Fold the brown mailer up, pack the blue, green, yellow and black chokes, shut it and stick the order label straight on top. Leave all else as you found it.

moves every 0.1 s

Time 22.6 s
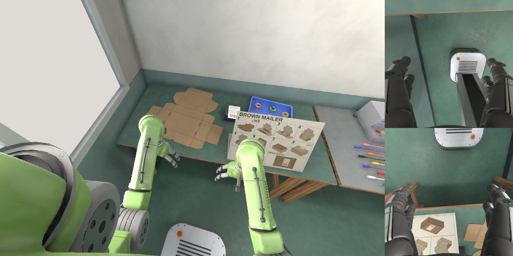C553 R543676309500600500404500526126t518426647i518574647m482574647r482426647e548631234 L461676334500600500596500474126t518574647i518426647m482426647r482574647e453630260

R500499499 L500499499
hold
hold
R500500499
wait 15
B501503499
B505509498
B511519496
B517528493
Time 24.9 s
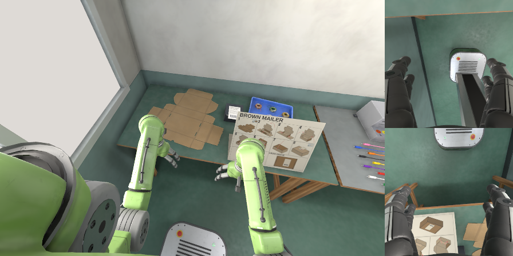C553 R543676310500600500403499526126t518426647i518574647m482574647r482426647e546631236 L461675335500600500596501474126t518574647i518426647m482426647r482574647e452630262

B522537491
B526545489
B530551488
B533555486
B534557486
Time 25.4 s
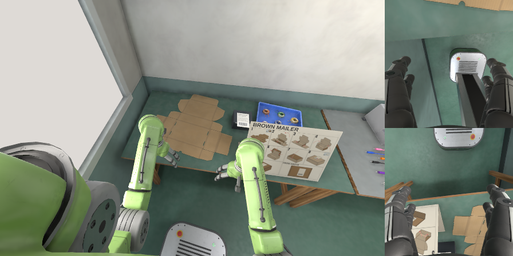C553 R543676309500600500403500526126t518426647i518574647m482574647r482426647e548631235 L461676334500600500596500474126t518574647i518426647m482426647r482574647e454630260

B535558486
B534558486
B533557486
B531553487
B529548488
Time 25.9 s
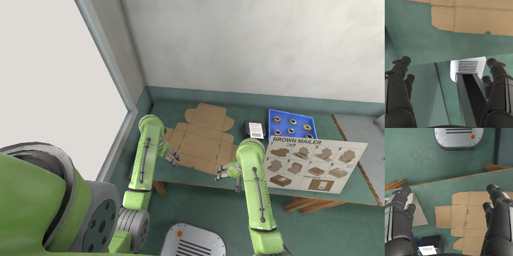C553 R544676309500600500404500526126t518426647i518574647m482574647r482426647e549631234 L462676334500600500596500474126t518574647i518426647m482426647r482574647e454630259

B525542489
B520535491
B515526494
B510517496
B505507498
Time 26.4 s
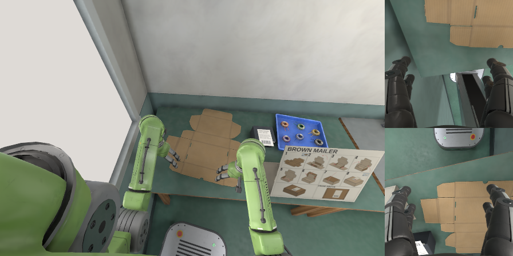C554 R544676308500600500404500526126t518426647i518574647m482574647r482426647e550631233 L462676333500600500596500474126t518574647i518426647m482426647r482574647e455630258

hold
hold
hold
hold
L498501501
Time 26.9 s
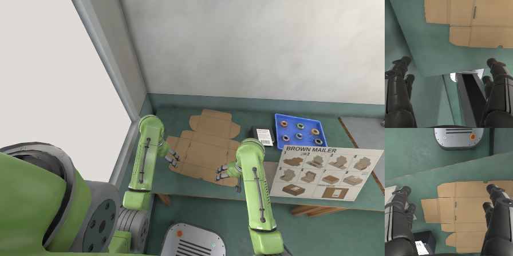C553 R543676310500600500403500526126t518426647i518574647m482574647r482426647e547631235 L461675335500600500596500474126t518574647i518426647m482426647r482574647e453630260

hold
hold
hold
hold
hold
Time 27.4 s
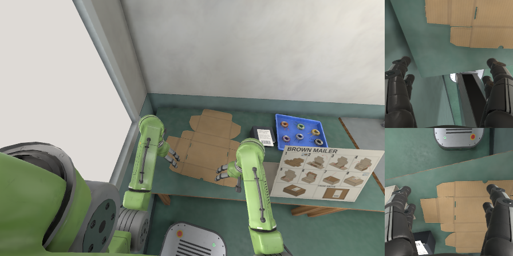C553 R543676309500600500404500526126t518426647i518574647m482574647r482426647e548631234 L462676334500600500596500474126t518574647i518426647m482426647r482574647e454630259

R500503499e500503501 L500503499e500503501
R500509500e500510500 L500509500e500510501
R500516500e500517500 L500516500e500517500
R500522499e500522500 L500522499e500521500
R500527499e500525499 L500527499e500524499
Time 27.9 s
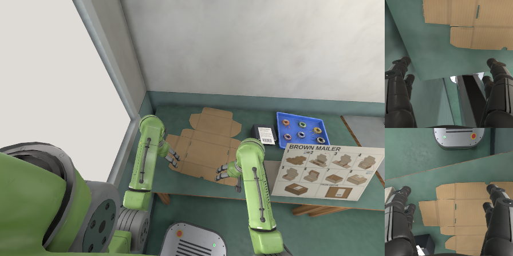C553 R543676309500600500404500526126t518426647i518574647m482574647r482426647e548631234 L462676334500600500596500474126t518574647i518426647m482426647r482574647e454630260

R500527499e500525499 L500526499e500525499
R500524499e500524500 L500524499e500524500
R500523499e500523500 L500523499e500524500
R500522499e500523500 L500523499e500524500
R500522498e500523500 L500522499e500523500
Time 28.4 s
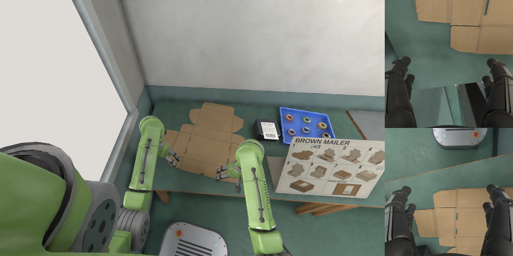C553 R543677309500600500403500526126t518426647i518574647m482574647r482426647e548631234 L461677334500600500596500474126t518574647i518426647m482426647r482574647e453631260

R500522499e500523500 L500521499e500522500
R500522499e500522500 L500521499e500522500
R500520499e500521500 L500520499e500522500
R500515499e500519501 L500516499e500520500
R500509499e500513501 L500509499e500513500
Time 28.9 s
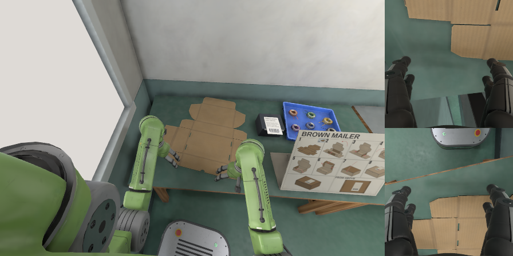C553 R543677309500600500404500526126t518426647i518574647m482574647r482426647e548631234 L462677334500600500596500474126t518574647i518426647m482426647r482574647e453631260

hold
hold
hold
hold
R503495518 L502499504500508500500t500497500i500503500m500503500r500497500
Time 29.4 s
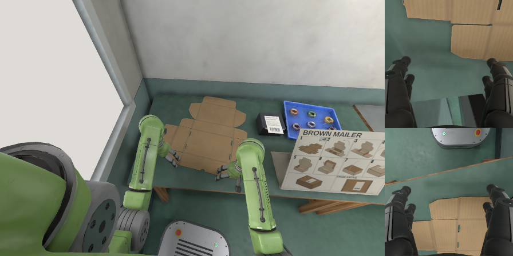C553 R543676309500600500404500526126t518426647i518574647m482574647r482426647e548631235 L462676334500600500596500474126t518574647i518426647m482426647r482574647e453631260

R506490538 L504498510501516500500t500492500i500509500m500509500r500491500
R507487547 L505498513501519500500t500488500i500512500m500512500r500488500
R507487547 L505498513501519500500t500489500i500511500m500511500r500489500
R507487546 L505498513501519499500t500492500i500511500m500511500r500489500
R507487546 L505497512501519499500t500494500i500511500m500511500r500489500
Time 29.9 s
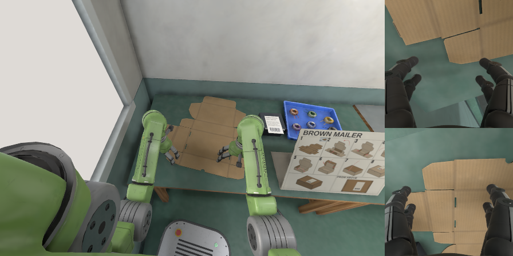C553 R546671329500600499404500526126t518426647i518574647m482574647r482426647e548626257 L464675340500600501585500447105t518561647i518439647m482439647r482561647e454631265

R507491545 L505497511501518500500t500495500i500511500m500511500r500489500
R506498543 L505497512501518500500t500495500i500511500m500511500r500489500
R505517530 L505498512501519500500t500493500i500511496m500511496r500489496
R503533515 L505498512501519499500t500492499i500511491m500511491r500489491
R501527503 L505497512501519499500t500491500i500512486m500512486r500488486
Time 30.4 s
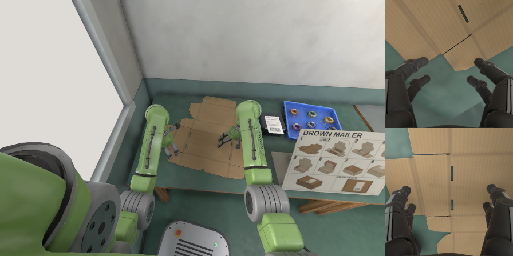C554 R550675350500600499404500526126t518426647i518574647m482574647r482426647e549623274 L467674347502600502559501419075t518550647i518459643m482459643r482541643e455632272

R500510499 L505497511501519500500t500491496i500510487m500510487r500490487e502503514
Re500504499 L505496511501519500500t500491492i500504493m500504493r500496493e503504515
L505497512501518500500t500491489i500502497m500502497r500498497
L505497513501518499500t500491489
L505498513501519499500t500497494
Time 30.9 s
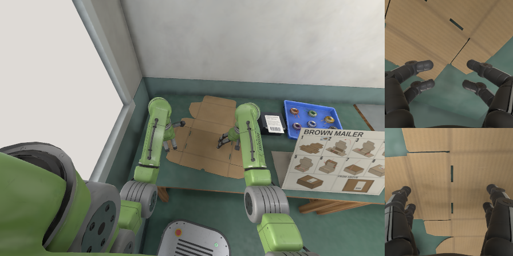C553 R550677350500600500403500526126t518426647i518574647m482574647r482426647e549623274 L469672354503600503528502404050t518535636i518468631m482468631r482532631e457631280

L505497512501519500500t500498496
L505497512502519500500t500498498
L505497512502519500500t500497501i500506498m500506498r500494498
L505497512501518500500t500500501i500501500m500501500r500499500
L505497512501518500500t500499499i500503499m500503499r500497499
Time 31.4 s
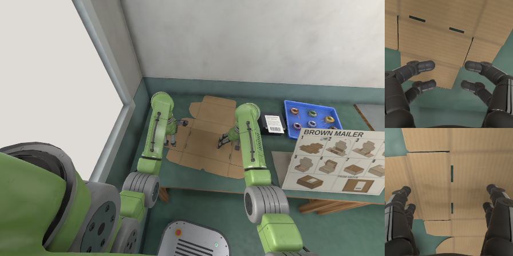C553 R550677350500600500404500526126t518426647i518574647m482574647r482426647e549624274 L472671361504600503493503400044t518532633i518471630m482471630r482529630e458631286

L505497512501519499500i500497501m500497501r500503501
L505497512501519499500t500499498
L505497512501519500500
L505497512501519500500i500499500m500499500r500501500
L505497512501519500500
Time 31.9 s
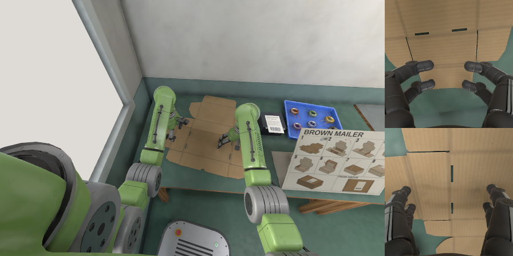C553 R550677350500600500404500526126t518426647i518574647m482574647r482426647e549624273 L474670368506600502459505409046t518531631i518469631m482469631r482531631e459629294

L505497512501519499500
L505497512501519499500
L505497512502518500500
L505497512502518500500
L506497512501519500500
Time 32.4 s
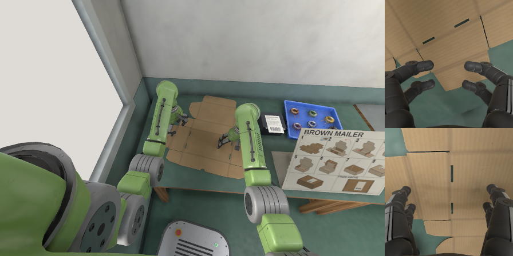C554 R549677350500600500404500526126t518426647i518574647m482574647r482426647e549624273 L477669375507600502431506428046t518531631i518469631m482469631r482531631e460627300

L505497512501519500500
L505497512501519499500
L505497512501519499500
L505497512501519500500
L505497512501518500500
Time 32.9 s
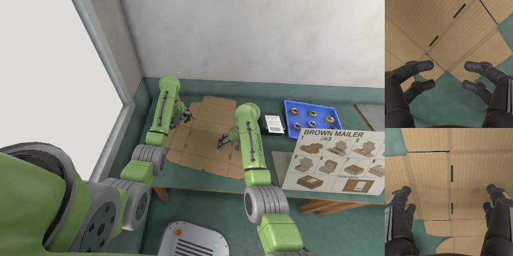C554 R549677350500600500404500526126t518426647i518574647m482574647r482426647e549624273 L480668382508600500410508457046t518531631i518469631m482469631r482531631e462623308

L505497512502518500500
L505497512502519500500
L505497512501519499500
L505497512501519499500
L505498512501519500500
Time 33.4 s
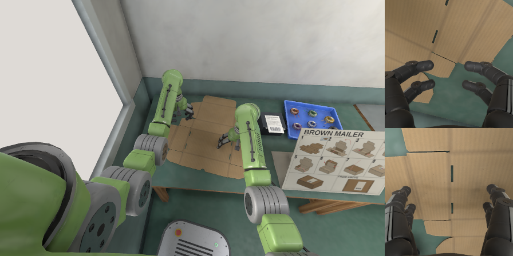C554 R549677350500600500404500526126t518426647i518574647m482574647r482426647e549624273 L482667389509600499401509490046t518531631i518469631m482469631r482531631e463619315

L505500511502519500500
L505502512502518500500
L505507511501518500500
L504521508501514500500
L503533505501509500500
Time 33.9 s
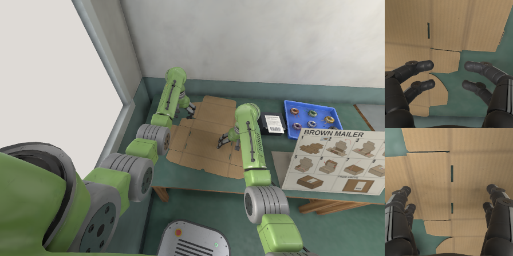C554 R549677350500600500404500526126t518426647i518574647m482574647r482426647e549624273 L485669395508600497402509520046t518531631i518469631m482469631r482531631e465614321

L501526501501505500500
hold
hold
hold
hold
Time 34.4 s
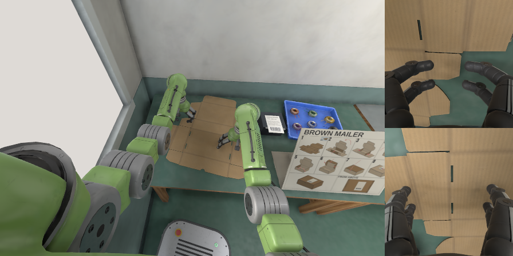C554 R549677350500600500404500526126t518426647i518574647m482574647r482426647e549624273 L485678396508600497404509527046t518531631i518469631m482469631r482531631e466615322

hold
hold
R500499498 L501498498
hold
hold
hold
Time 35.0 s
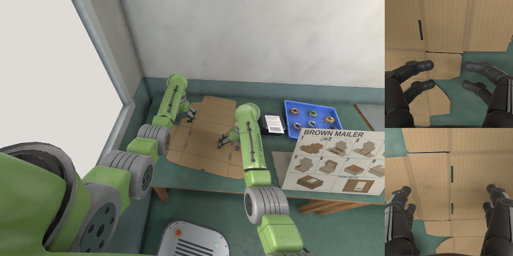C554 R549677350500600500404500526126t518426647i518574647m482574647r482426647e549624273 L485678396508600498404509526046t518531631i518469631m482469631r482531631e466615321

hold
R500504499
R500511499
R500516499
R500517499
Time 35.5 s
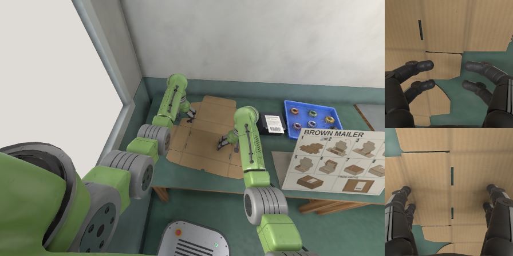C554 R549682350500600500404500526126t518426647i518574647m482574647r482426647e549625273 L485678396508600498404509526046t518531631i518469631m482469631r482531631e466615321

R501514499
R500509498
R500510498 L500500499
R501511498
R501512498
R501513497
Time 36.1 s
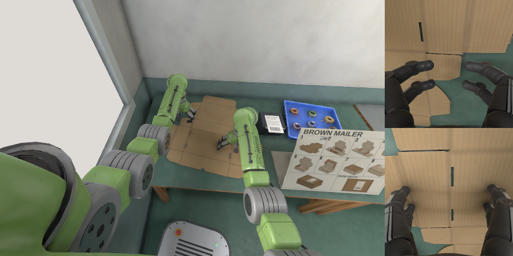C553 R550683352500600501403500526126t519425646i518574646m482574646r482425646e549626275 L486678397508600498404509526046t518531631i518469631m482469631r482531631e466615323

Rt499502501
Rr500501501
hold
Ri500499501
hold
Rr500502500 L500507502
Rt499503501 L499521504
L498525505
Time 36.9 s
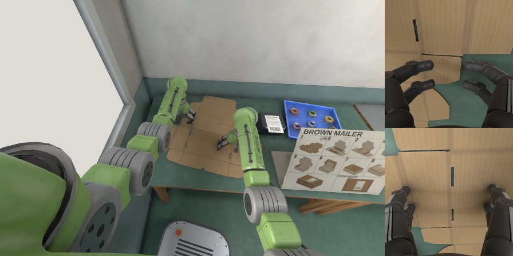C553 R550683352500600500403500526126t519425646i518575647m482574646r482426646e549626275 L485683398508600497404509526046t518531631i518469631m482469631r482531631e466614324

L499517503
R500513497i500498501m500499501 L502507501
Rr500502501 L506503498
L508501498
L509501498
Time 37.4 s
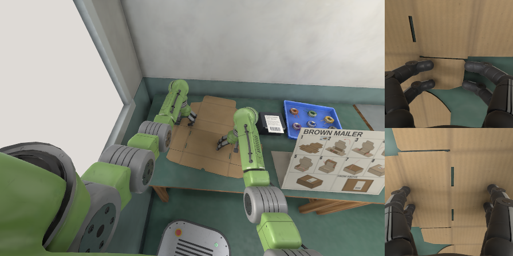C553 R550683352500600501403500526126t519425646i518575647m482574647r482426646e549625275 L487686398508600498404508526047t518532631i518469631m482469631r482532631e467613325

Ri500497500 L507500499
Rt499503502 L505499499
Rt499504502m500499500 L504497499r500497500
Ri500498501r500503502 L504494499t500496499
L504490499t500495499
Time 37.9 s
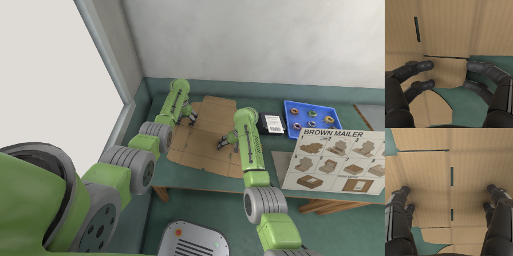C553 R550683352500600501404500526126t519425646i518574646m482574646r482425646e550626274 L488684398508600498404508527049t518534632i518469631m482469631r482534631e468613324

Rt498505502 L505486499500500499500t500496500i500501500m500501500
L507483498499500497500t500495499i500505499m500505499r500494499
L509480498498500494500t500493498i500508497m500508497r500491497
Rt499505502i500498502 L513479497497500492500t500492497i500508497m500508497r500489496
Rt499506502r500504501 L517480495497500492500t500495498i500503499m500503499r500493498
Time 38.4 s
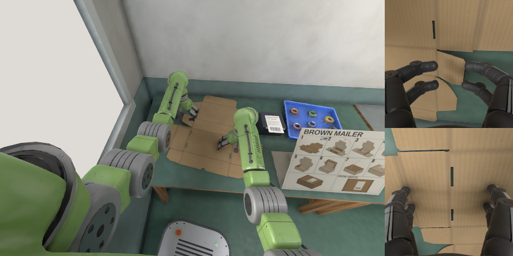C553 R550683352500600501404500527126t518425646i518574647m482574646r482425647e550626275 L491673397516599496405517526038t518530630i518476628m482476628r482529629e467613324

L521483494497500491500t500497500i500499501m500499501r500496500
L523486493497500490500t500500501i500497501m500497501r500500501
L525489493497500490500t500499501i500496501m500496501r500501501
Ri500497501 L526493493497500491500r500502501
L526498492497500493500t500500501i500497501m500497501
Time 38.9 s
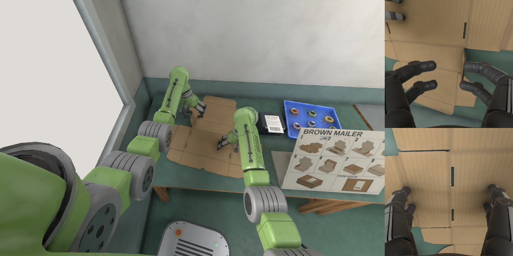C553 R550683352500600500404500527126t518426647i518575647m482574646r482426646e549625275 L503666394531595492409532525040t518529629i518473629m482473629r482527629e468612324

Rt499506502m500498501 L525503493t500501501r500503501
Ri500496501 L524508493i500498501m500498501
L523513493
L520516494
L518516495t500502500i500498500m500498500r500503501
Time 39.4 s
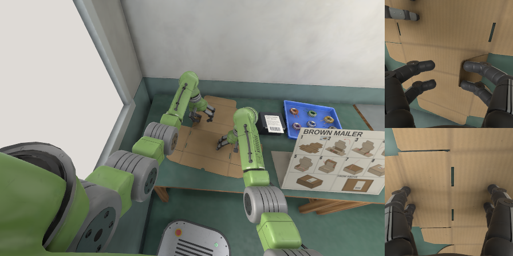C553 R550683352500600501404500527126t518426646i518575646m482575646r482426646e549625275 L515671390533594491409534525043t518530630i518471630m482471630r482529630e472612322

L516516496t500501500r500503501
Ri500495502 L515517496r500503501
L512517497
Rt500506502m500497501 L509516498
L505512499
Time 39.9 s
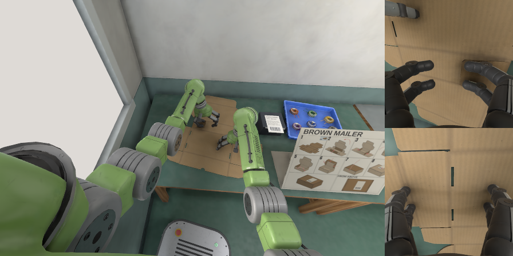C553 R550683352500600501404500527126t518425646i518575646m482574646r482426646e549625275 L521679388533594491409534525046t518531630i518469630m482469630r482532631e475613322

hold
Ri500494503r500503502
Rt499507503m500497502
hold
hold
hold
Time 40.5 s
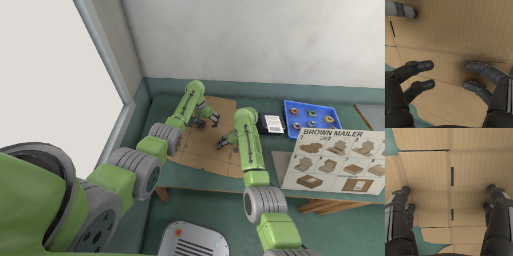C553 R550683352500600501404500526126t518426647i518575647m482574647r482426647e549626275 L521680388533594491409534525046t518531630i518469630m482469630r482532631e476613322

L501502502
Rt499507502i500494502m500497501r500504501 Lr500499500
hold
hold
Rt499508502
Rm500497501r500504501
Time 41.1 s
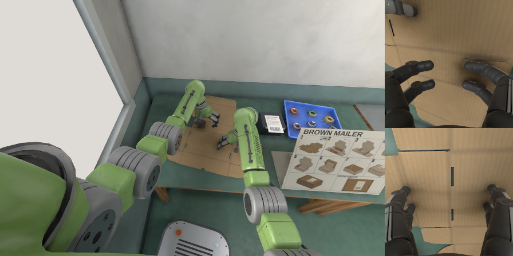C553 R550683352500600501404500526126t518426646i518575646m482574647r482426647e549626275 L521680389533594491409534525046t518531630i518469630m482469630r482531631e476612322

L501504500
Ri500493502 L502507499
Rt499508503 L501506499
hold
Rr500504502 Lt500501501
Ri500493503 Lr500501501
Rt500509504
hold
Lt500501502r500501502
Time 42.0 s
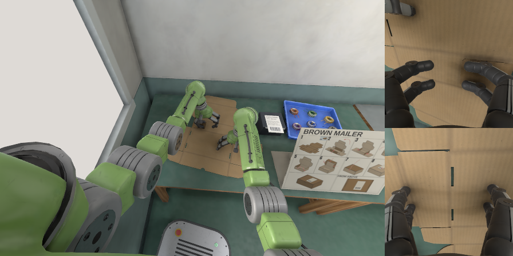C553 R550683352500600501404500526126t518426647i518574646m482574647r482426647e549625275 L521681389533594491409534525045t518530630i518469630m482469630r482530630e476612323

hold
Lt500502502
Ri500492503 L501502500
L496488501r500502501
L490471503r500502501
Rm500496501 L485463505r500501500
